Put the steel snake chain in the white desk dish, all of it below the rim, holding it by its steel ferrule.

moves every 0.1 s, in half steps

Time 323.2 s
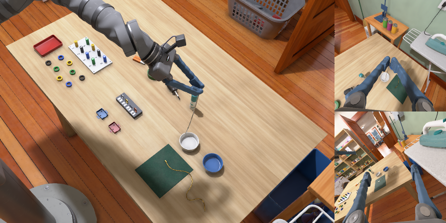C558 R495728277576519562552540424124e363732235 L533701397577562482477500403003e414656455

hold
hold
hold
hold
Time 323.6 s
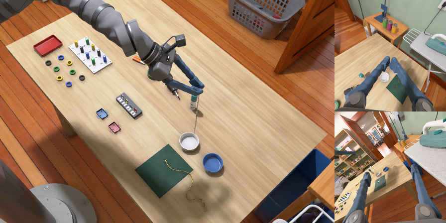C558 R495728277576519562552540424124e363732235 L533701396577562482477500403003e414656455

hold
hold
hold
hold
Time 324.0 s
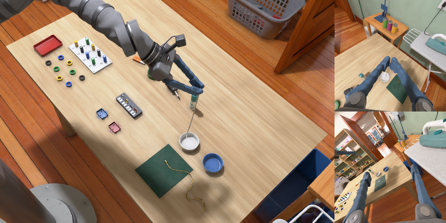C558 R495728277576519562552540424124e363732235 L533701396577562482477500403003e414656455

hold
hold
hold
hold
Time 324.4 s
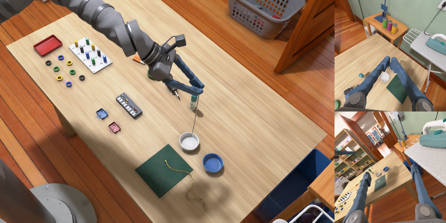C558 R495728277576519562552540424124e363732235 L533701396577562482477500403003e414656455

hold
hold
L498514501
L496528501501500502500
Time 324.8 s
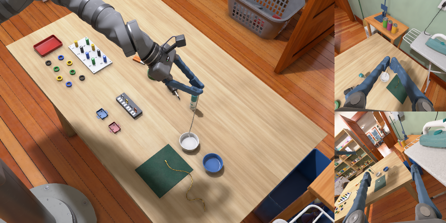C558 R495728277576519562552540424124e363732235 L533702396577562482477500403003e414656455

L492548502
L492560502501500504500
L494574502
L498582501501500504500
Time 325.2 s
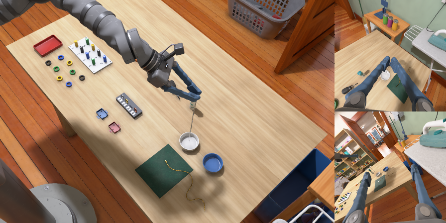C558 R495728277576519562552540424124e363732235 L532711397576563482477500403003e414659456

L500588500501500504500e513538496
L502590499502500506500e514538492
L504590499
L504590499502500506500
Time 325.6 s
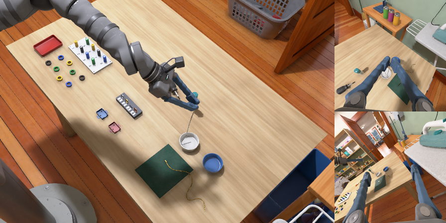C558 R495728277576519562552540424124e363732235 L532724397574565482477500403003e416665455

L504590499
L504590499501500504500
L504592499501500504500
L504592499501500504500
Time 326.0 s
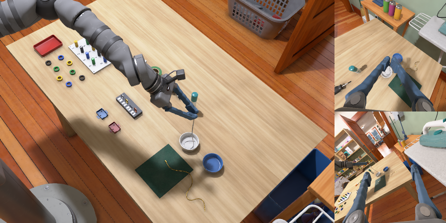C558 R495728277576519562552540424124e363732235 L533738397572567483476500403003e418673454

L501592498502500506500
L502590499
L500590500502500506500
L501590502
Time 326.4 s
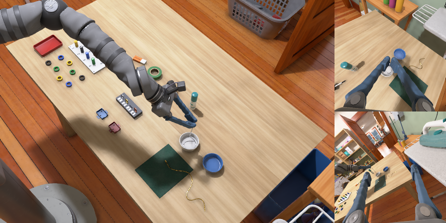C558 R495728277576519562552540424124e363732235 L533752397570569483476500403003e420681452

L500590500502500506500e509548479
L500590500e508548477
L502590499501500504500
L504590499501500504500
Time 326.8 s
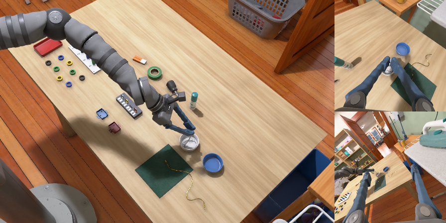C558 R495728277576519562552540424124e363732235 L533766397569571483476500403003e422689448

L508584498501500504500
L510578497501500504500
L510566497501500504500
L508556498
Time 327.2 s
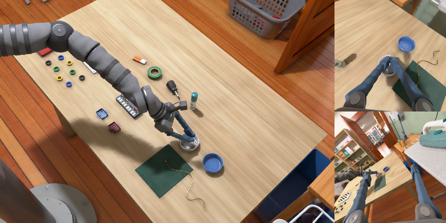C558 R495728277576519562552540424124e363732235 L535778396567572484476500403003e423697443

L506546498
L504536499501500502500
L502524501
hold
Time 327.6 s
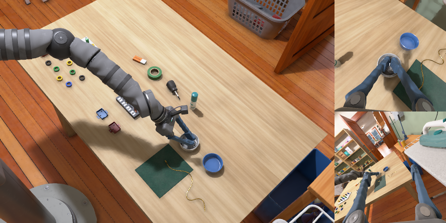C558 R495728277576519562552540424124e363732235 L535783396566573484476500403003e423702440

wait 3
L500500500500500500510
L500500500500500500508
hold
hold
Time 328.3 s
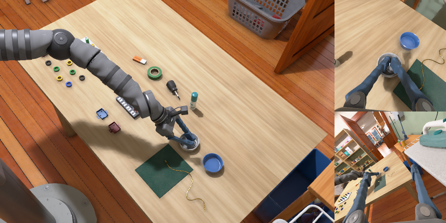C558 R495728277576519562552540424124e363732235 L535783396566573484476500403008e423703440

hold
hold
L500492500
L500478500
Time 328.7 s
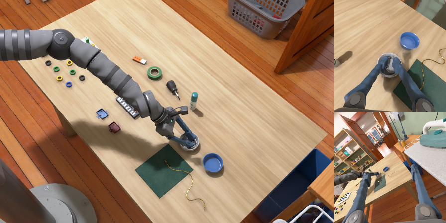C558 R495728277576519562552540424124e363732235 L535783396566573484476500403014e423702440

L494456502
L483434505
L467414509500500500540
L451398511500500500540e482410571
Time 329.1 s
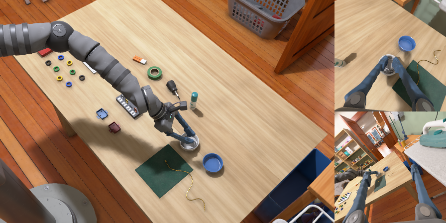C558 R495728277576519562552540424124e363732235 L533775397567573484476500403014e422696445

L433394514500500500540
L420394518501500502540
L416406519501500502540
L424422519499500502540
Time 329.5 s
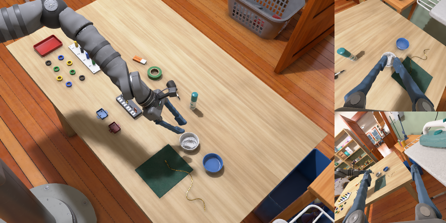C558 R495728277576519562552540424124e363732235 L523759399567573484477501403030e417682457

L441446512499500502540
L465468508
L482486503
hold
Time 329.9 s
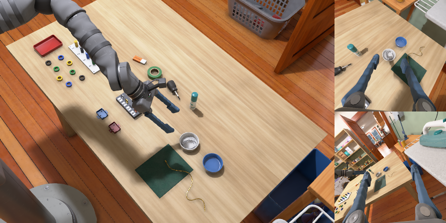C558 R495728277576519562552540424124e363732235 L516752401566573484477500403070e414676463

hold
hold
hold
hold
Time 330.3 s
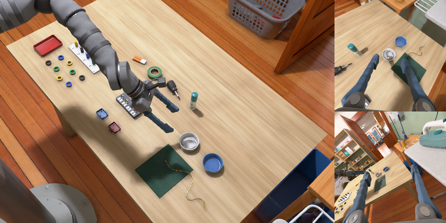C558 R495728277576519562552540424124e363732235 L515752401566573484477500403070e413676463

hold
hold
hold
hold
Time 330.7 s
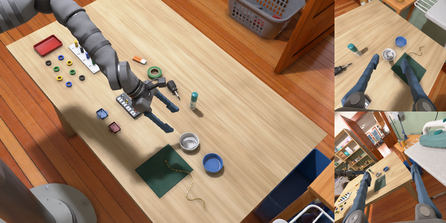C558 R495728277576519562552540424124e363732235 L515752401566573484477500403070e413676463

done
